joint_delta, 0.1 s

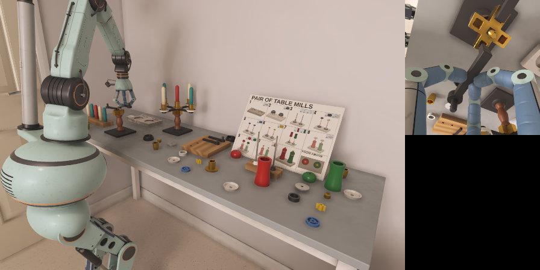R joints -30 13 118 -6 42 33, 347 201 167, 0 0 -100, 100 1 0, 8, tips 0 -17 132, 7 7 130, -6 7 131. Torso joints 266. Base. Camera -415 -940 475, 74 58 -33, 63 -78 3

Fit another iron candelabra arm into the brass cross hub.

R498499502493498508492t500512493i492493492m509492491 B500500500
